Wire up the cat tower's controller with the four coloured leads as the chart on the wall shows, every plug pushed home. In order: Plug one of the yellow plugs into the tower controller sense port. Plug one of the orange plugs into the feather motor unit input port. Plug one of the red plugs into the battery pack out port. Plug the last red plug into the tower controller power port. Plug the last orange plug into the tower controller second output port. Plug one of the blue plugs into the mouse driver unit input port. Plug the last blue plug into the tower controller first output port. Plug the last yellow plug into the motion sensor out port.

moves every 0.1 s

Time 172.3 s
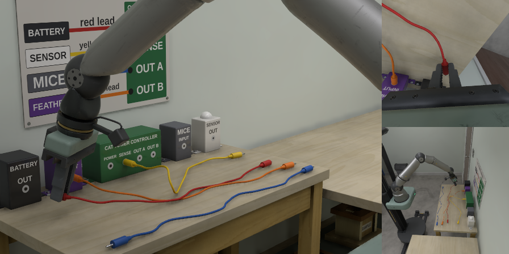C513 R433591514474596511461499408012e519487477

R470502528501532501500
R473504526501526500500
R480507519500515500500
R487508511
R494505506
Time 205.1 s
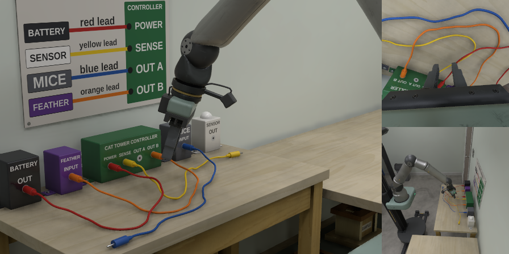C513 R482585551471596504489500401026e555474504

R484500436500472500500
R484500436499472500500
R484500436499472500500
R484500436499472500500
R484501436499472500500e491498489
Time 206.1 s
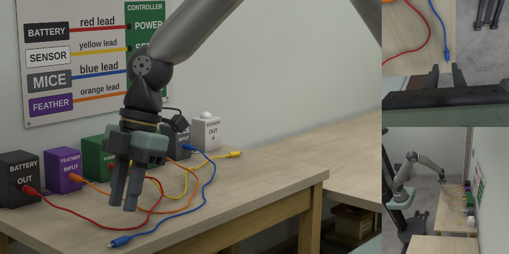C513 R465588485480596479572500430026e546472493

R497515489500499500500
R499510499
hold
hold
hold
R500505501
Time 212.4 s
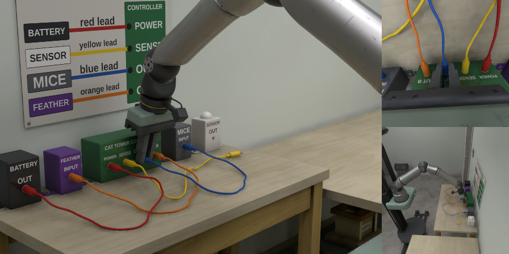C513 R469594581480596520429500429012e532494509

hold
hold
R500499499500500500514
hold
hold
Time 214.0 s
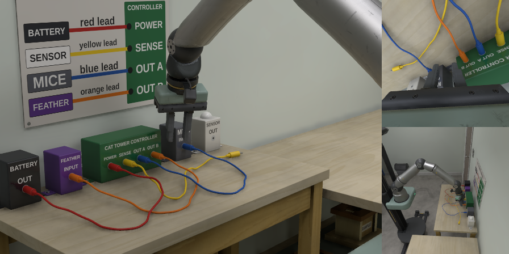C513 R488585590492596528404500473026e534488505

R534500524500538500500
R533500524501537500500
R534500523501537500500
R534500522500538500500
R533501522500538499500
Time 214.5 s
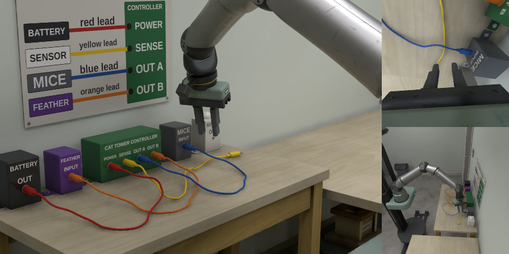C513 R509585604514596525414499551026e529496508

R533502522500537499500
R533506522500532500500
R530510520501525500500
R518514513501514500500
R506515505500505500500
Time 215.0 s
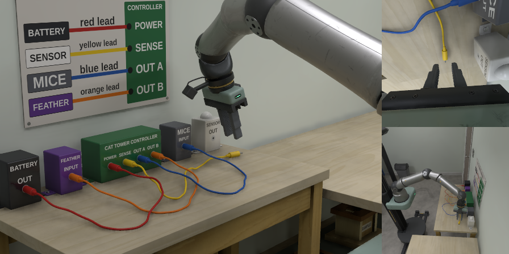C513 R523590613524596517445500584026e530509519

R502510501
hold
hold
hold
R499506500
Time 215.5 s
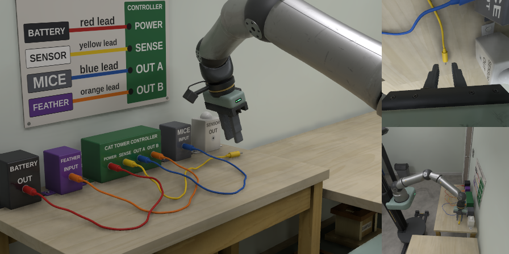C513 R523592613525596517445499584026e530510520

R499512500
R499516500
R500516500
R500515500
R500512500
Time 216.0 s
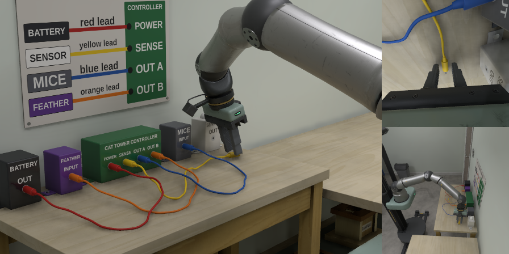C513 R523600613525596516445500584026e529514521

R499507500
R499503500
hold
R500500500500500500474
hold
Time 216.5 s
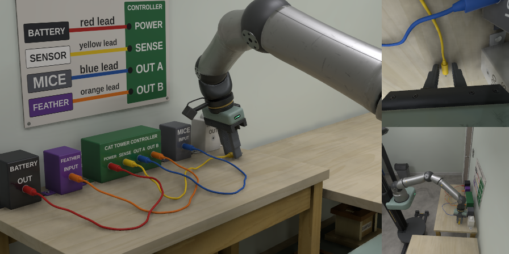C513 R523601613525596516445500584014e529515521

hold
hold
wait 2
R500493500
R500487500500499500500
R500486501500489500500
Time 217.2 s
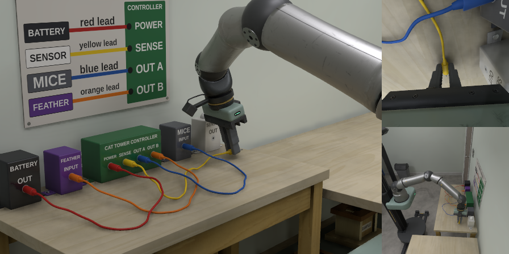C513 R523598613524596517445499583012e530513521

R499490501500478500500
R499491502500471500500
R498492503500467500500e510479495
R498493503500466500500
R497493503500466500500
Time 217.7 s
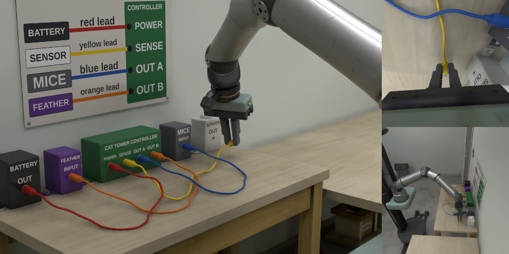C513 R522594615512595527409500542012e535502518

R498494505500466500500
R497495505500466500500
R497497506500466500500
R497499506500466500500
R497501507500466500500
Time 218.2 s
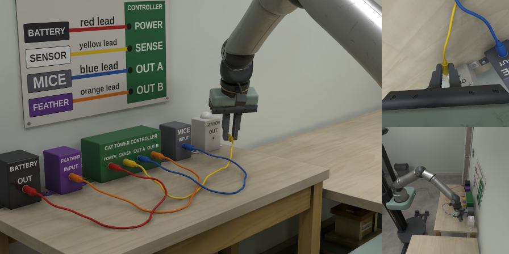C513 R520591618493595529402500478012e548496523

R496502506500466500500
R496503505499468500500
R496504504499473500500
R495505504500483500500
R495506504501491500500
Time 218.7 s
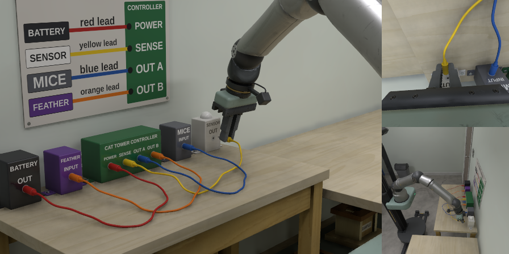C513 R518593621480596521427500432012e559500531

R496504503
hold
hold
hold
R500500500499500500500
R498501502
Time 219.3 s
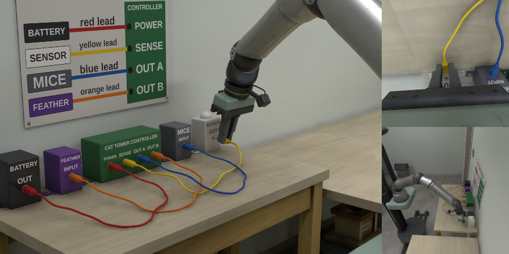C513 R517594621479596521429500430012e559501532

R497501503499499500500
R496500504
R496499504
R496500504
R496500503
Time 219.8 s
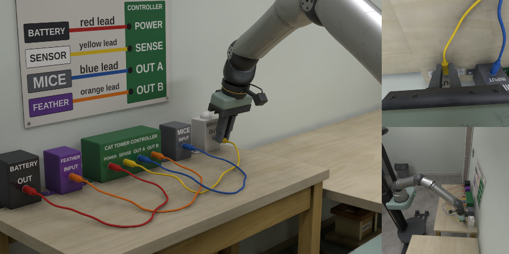C513 R516594623479596520430499429012e558505533

R495501505
R494501505
R494501505
R494501506
R493501507
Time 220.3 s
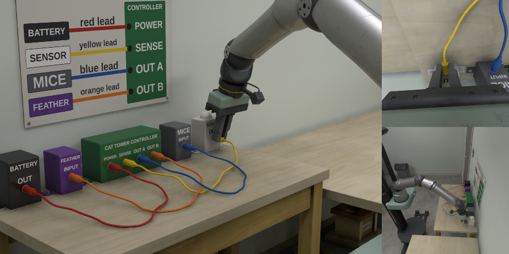C513 R514594625480596519430499429012e557508534

R493501507
hold
hold
R497501502
R499501501
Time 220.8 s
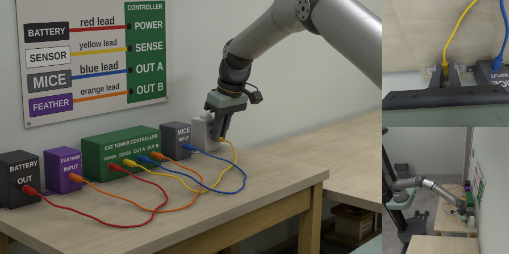C513 R513594625480596519430499429012e557508535

R500501500
R501501499
hold
R501501499500500500500
hold
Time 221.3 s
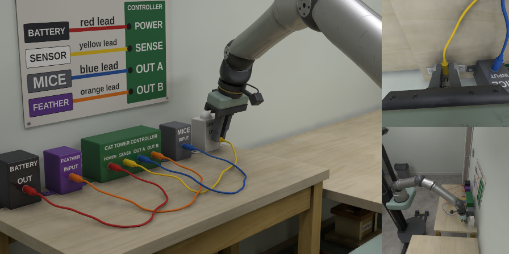C513 R513594625479596520429500429012e557507534

hold
R501501499499500500513
hold
R501501499500500499500
hold
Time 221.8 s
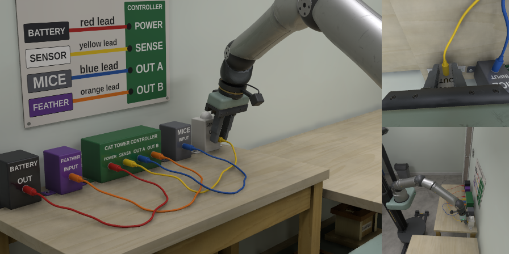C513 R514595625479596520429500429025e557507534

hold
hold
hold
R501493498
R504483496
R510470491
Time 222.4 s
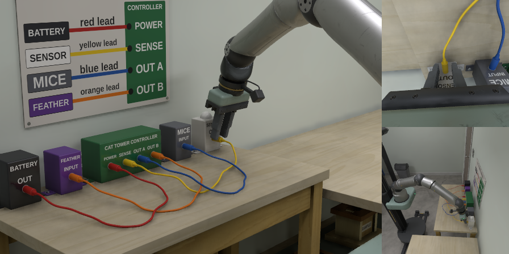C513 R514591624479596520429500429025e558504533

R515459486
R523453478
R529454472499500500540
R530458471499500500540
R527465473500500500540
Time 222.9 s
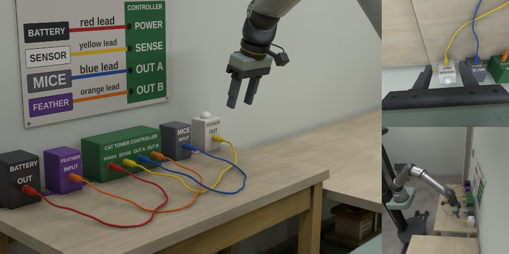C513 R527567611479596521429500429066e567481519

R520475481
R512485489
R505494495
hold
hold
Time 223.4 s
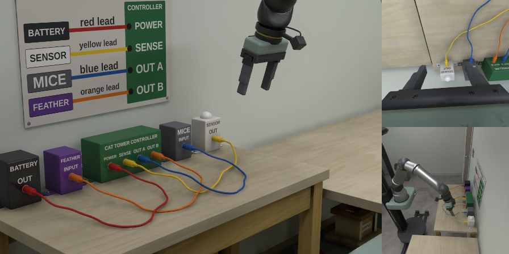C513 R533559605479596521429500429080e571474511

hold
hold
hold
hold
hold
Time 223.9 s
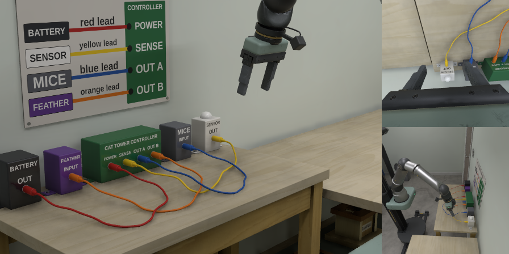C513 R533560605479596521429500429080e571474512

hold
hold
hold
hold
hold
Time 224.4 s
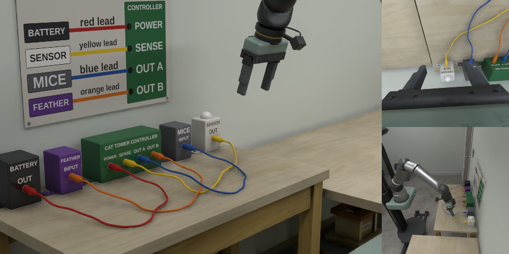C513 R533560605479596521429500429080e571474512

done
